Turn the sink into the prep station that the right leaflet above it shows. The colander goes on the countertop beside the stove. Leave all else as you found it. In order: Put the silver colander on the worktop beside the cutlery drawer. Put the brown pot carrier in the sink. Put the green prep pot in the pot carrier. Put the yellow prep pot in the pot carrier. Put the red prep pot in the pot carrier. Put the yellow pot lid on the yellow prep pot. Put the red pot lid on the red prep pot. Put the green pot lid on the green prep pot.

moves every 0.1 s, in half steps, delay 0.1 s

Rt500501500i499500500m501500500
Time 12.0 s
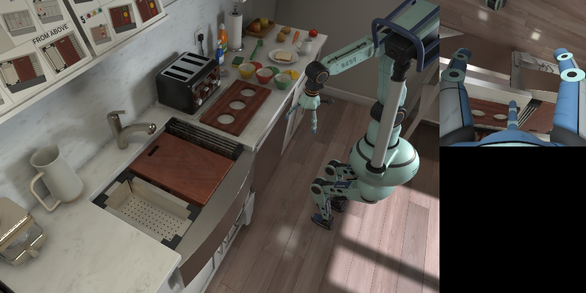C547 R596725508499600500434499425142t500418647i571541647m429541647e677646535

R500500513t500505500i496498500m504498500
R501500534
R502500559t500504500i496498500m504498500
R502500577t500501500i499500500m500499500
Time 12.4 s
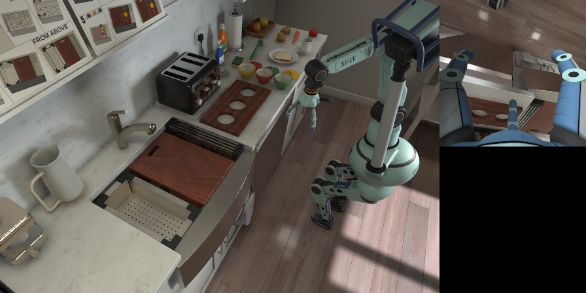C547 R596725515499600500434499425137t500423647i566539647m434539647e679646537

R504500587t500508502i489494503m511494503
R504500596t500501500i500499500m500499500
R503500597t500508502i489493503m512493503
R503500597t500497499i503501499m497502499
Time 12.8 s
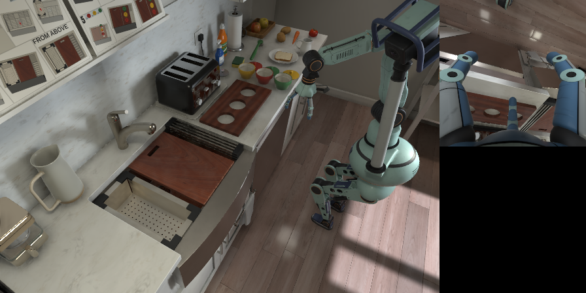C547 R597725535499600499434499425127t500428648i561535648m439535648e682645540

R503500597t500506501i492495501m508496501
R505500598501500498500t500496498i506503497m494504497
R503500593i505503498
R501500583
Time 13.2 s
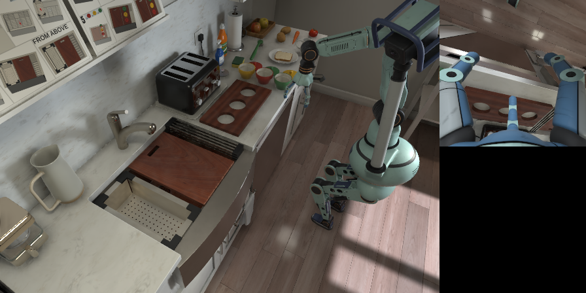C547 R598725556500600499434499425127t500427647i561535648m439536648e682646542

R502500568
R502500550
R500500531
hold
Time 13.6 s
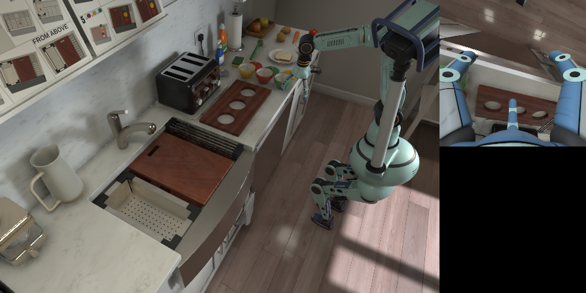C547 R598725567500600499434499425132t500425646i564537647m436537646e680647544

hold
R500500500
R500496500
R500486500e501486498
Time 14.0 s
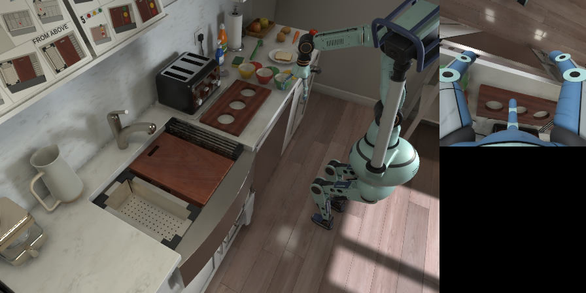C547 R598725567500600500434500425133t500425646i564537647m436537646e680647544

R500472500e501472498
R499462502e501462498
R499454502e501460498
R500446500e501458498
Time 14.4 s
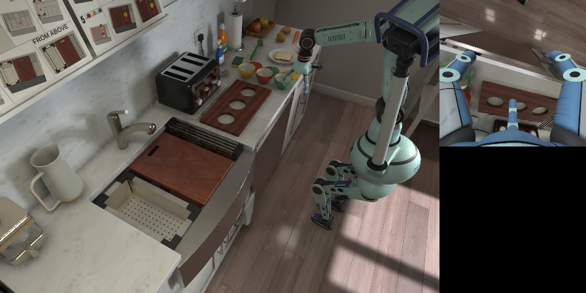C547 R598717567500600500434500425133t500425646i564537647m436537646e680639543

R500452500e501458498
R500458500e501458498
R499460502e500458500
R497456501502500501500e500456500
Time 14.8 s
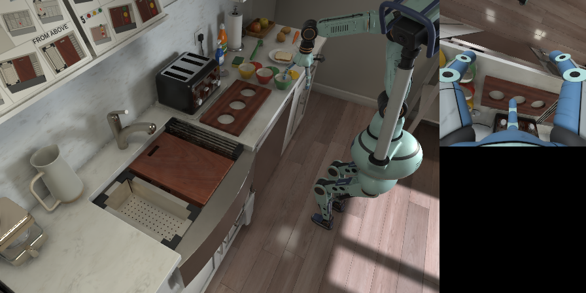C547 R598707567500600500434500425133t500425646i564537647m436537646e680630543

R498456499e500454500
R500454500e500454500
R499456502e498454499
R499462502e497454501
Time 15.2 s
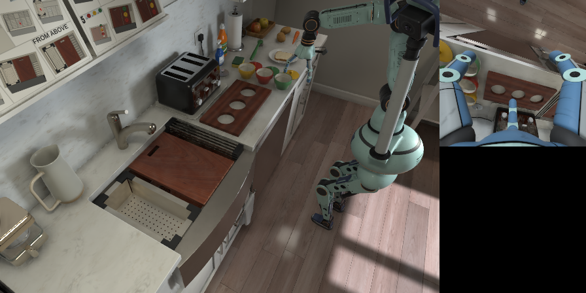C547 R598697568499600501434500425133t500425646i564537647m436537646e680620543

R500462500e498452499
R500460500e498450499
R500462500e498450499
R500472500e496452500
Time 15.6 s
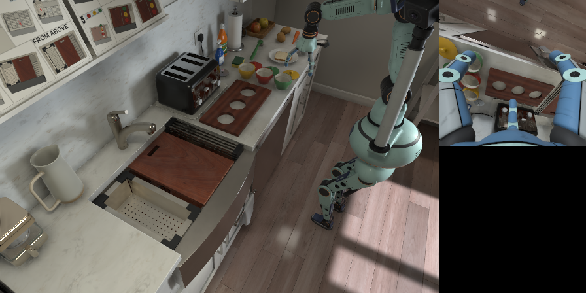C547 R598688567499600501434500425133t500425646i564537647m436537646e680610543

R500486500498500499500e496464500
R503496499
R504504497
hold
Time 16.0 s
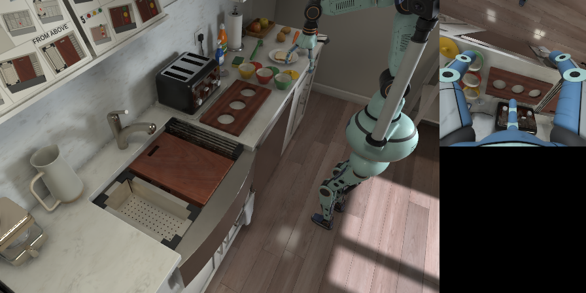C547 R598687568500600500434500425133t500425646i564537647m436537646e679605543

hold
hold
E497498
E479489
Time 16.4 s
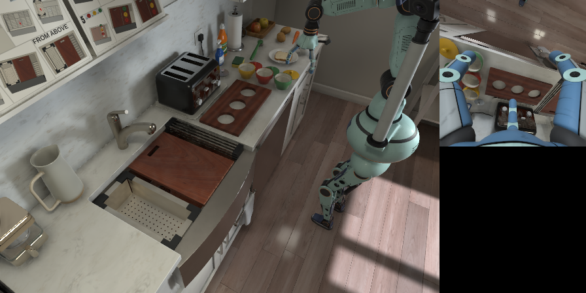C547 R598687567500600500434500425133t500425646i564537647m436537646e679605543

E449473
E417455
E395443
E390441
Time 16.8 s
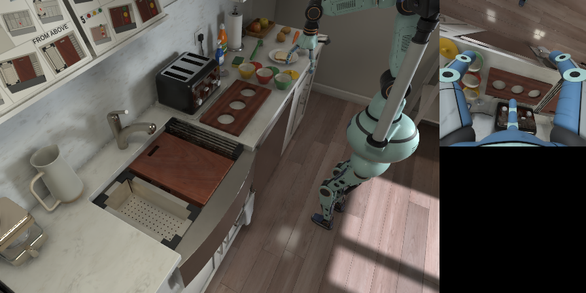C547 R598687567500600500434500425133t500425646i564537647m436537646e679605543

E407450
E440468
hold
hold
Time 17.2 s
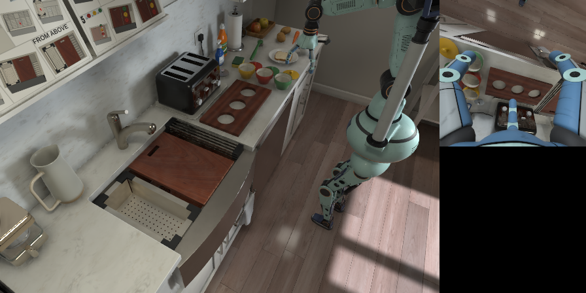C547 R598687567500600500434500425133t500425646i564537647m436537646e679605543

hold
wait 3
E499500
E485508
E459523
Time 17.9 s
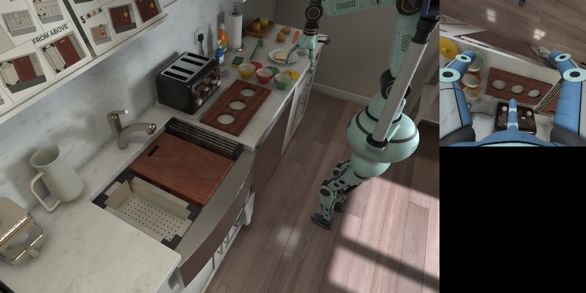C547 R598687567500600500434500425133t500425646i564537647m436537646e679605543

E425541
E394558
E372570
E363575
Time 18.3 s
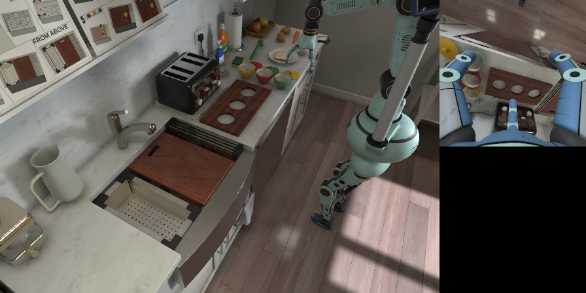C547 R598687567500600500434500425133t500425646i564537647m436537646e679605543

E369572
E388562
E419545
hold
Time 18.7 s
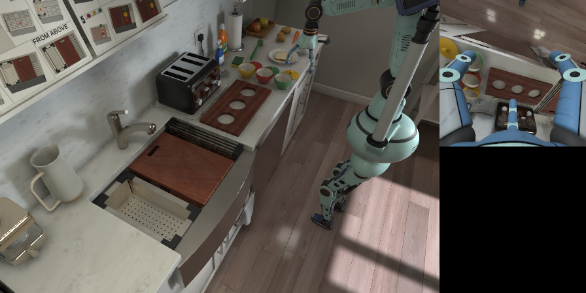C547 R598687567500600500434500425133t500425646i564537647m436537646e679605543

hold
hold
hold
hold
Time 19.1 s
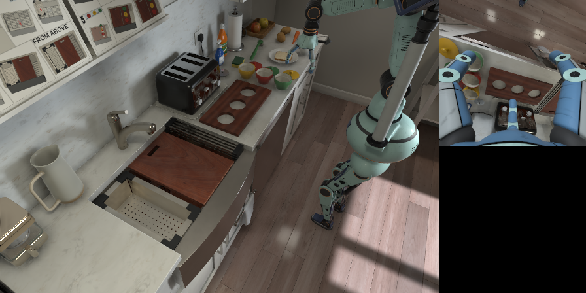C547 R598687567500600500434500425133t500425646i564537647m436537646e679605543

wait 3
B500501500
B501503500
B501505501
B501507501
B501509502
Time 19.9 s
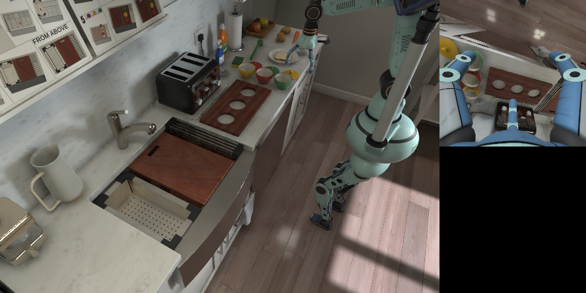C547 R597687566500600500434500424133t500425646i564537647m436537646e678605541

B502511502
B502512502
B502514502
B502516502
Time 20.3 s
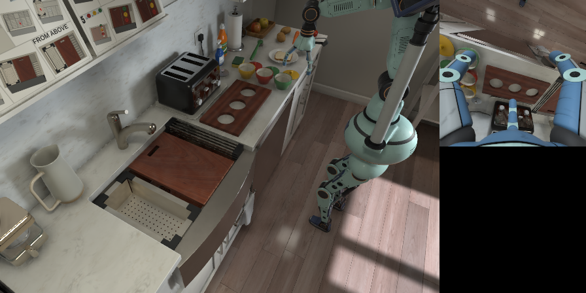C547 R593687563500600500435500424133t500425646i564537647m436537646e673605538

B503518503
B503519503
B504521503
B504522503
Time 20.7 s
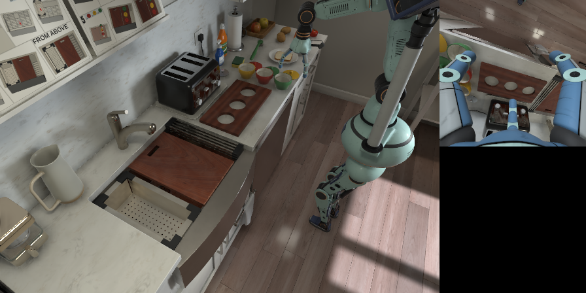C547 R587687556500600500436500424133t500425646i564537647m436537646e667605532

B504523504
B504525504
B504527504
B504529505
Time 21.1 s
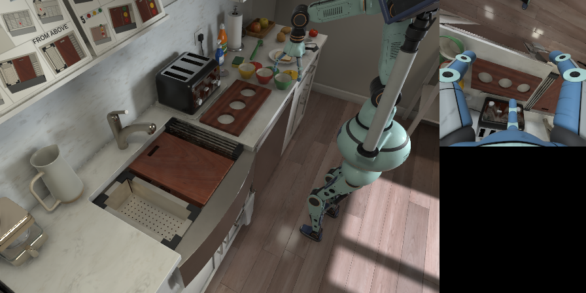C547 R579687549500600500436500423133t500425646i564537647m436537646e659605525

B505530505
B505531505
B505532505
B505533505
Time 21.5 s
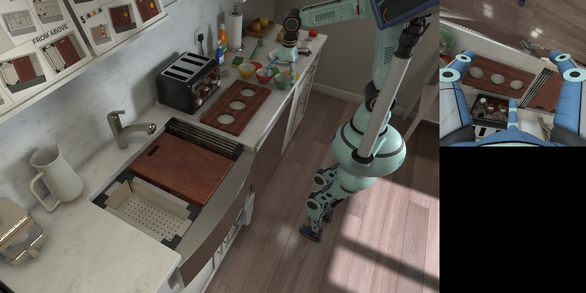C547 R568687538500600500438500422133t500425646i564537647m436537646e648605515

B505534505
B506535505
B506536506
B506537506
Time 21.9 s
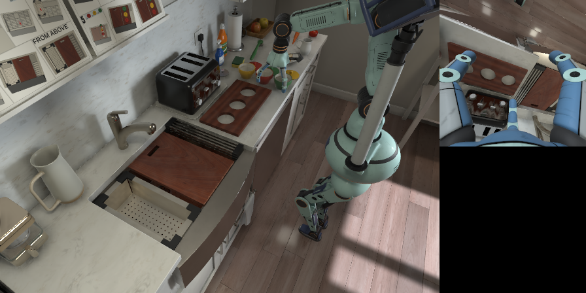C547 R557687526500600500439500421133t500425646i564537647m436537646e637605505

B506538506
B506538506
B506538506
B506539506
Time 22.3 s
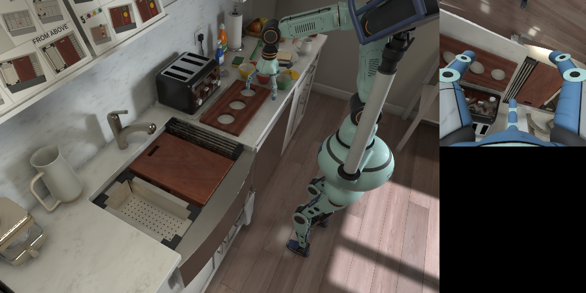C547 R544687513500600500440500420133t500425646i564537647m436537646e625605493

B506540506
B507541506
B507541507
B506541507
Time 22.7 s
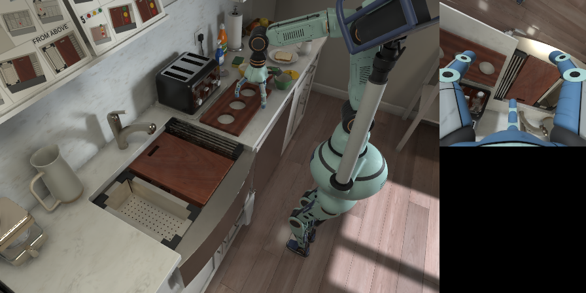C547 R531687498500600500442500419133t500425646i564537647m436537646e612605480

B506542507
B507541506
B507541506
B506541506
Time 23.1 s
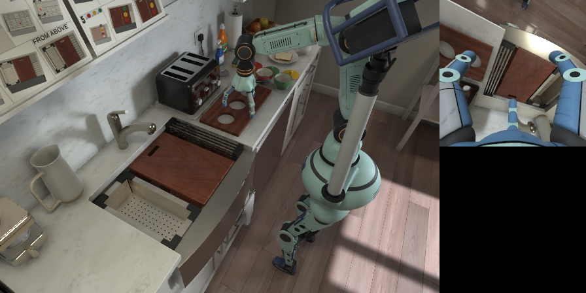C547 R518687483500600500443500418133t500425646i564537647m436537646e599605466

B506541507
B506540507
B507540506
B507540506
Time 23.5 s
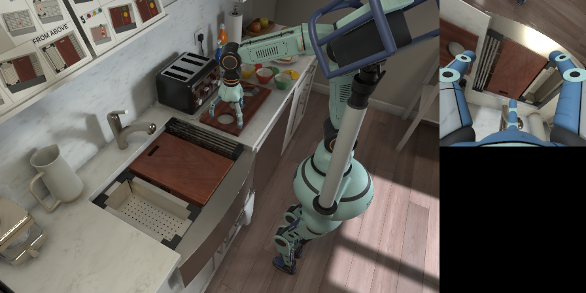C547 R505687468500600500445500416133t500425646i564537647m436537646e587605453

B506539506
B506539506
B506537506
B506537506
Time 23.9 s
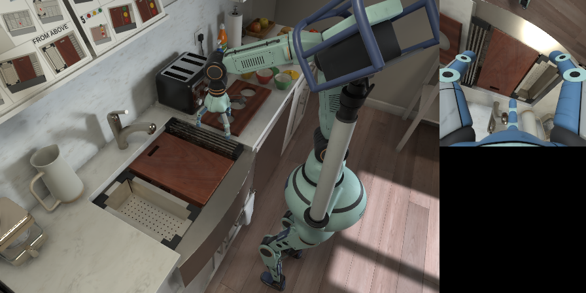C547 R493687453500600500447500415133t500425646i564537647m436537646e576605440

B506537506
B506536505
B505534505
B505533505
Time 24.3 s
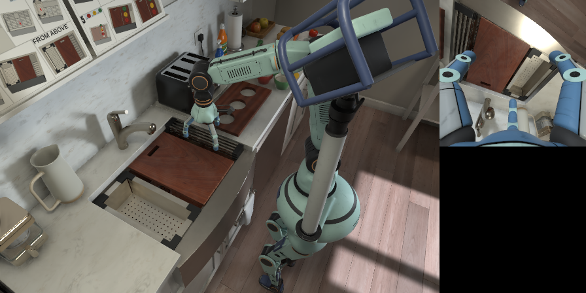C547 R482687440500600500448500415133t500425646i564537647m436537646e565605428

B505532505
B505531505
B505530505
B505528505
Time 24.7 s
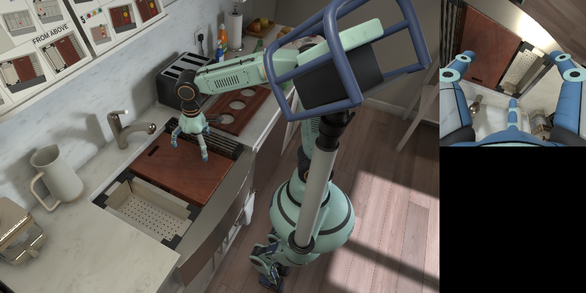C547 R473687427500600500449500414133t500425646i564537647m436537646e556605417

B504527504
B504526504
B504525504
B504523504
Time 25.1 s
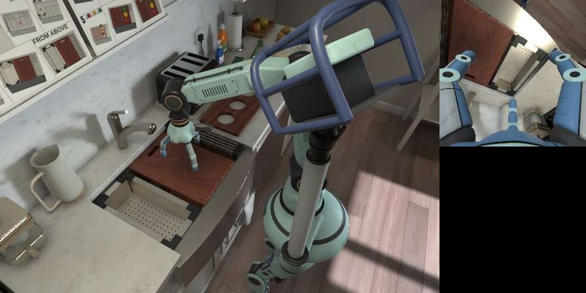C547 R466687417500600500450500413133t500425646i564537647m436537646e549605408

B503521503
B503519503
B503517503
B503516502
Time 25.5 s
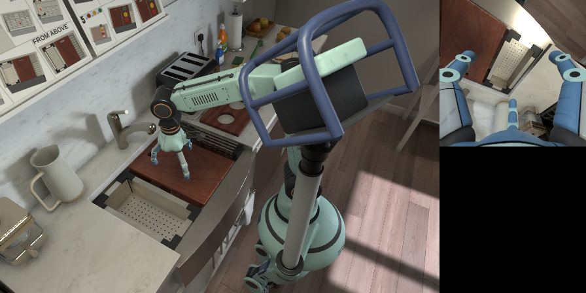C547 R460687409500600500451500413133t500425646i564537647m436537646e544605401

B502515502
B502513502
B502511502
B501509501
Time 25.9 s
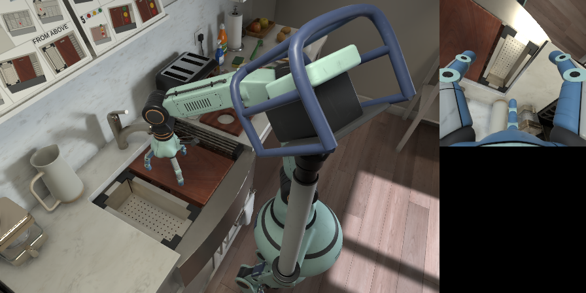C547 R456687404500600500452500412133t500425646i564537647m436537646e540605396

B501507501
B501505501
hold
B500501500
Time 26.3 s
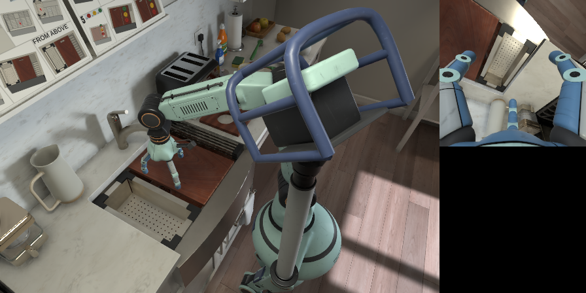C547 R454687401500600500452500412133t500425646i564537647m436537646e539605394

hold
hold
hold
hold
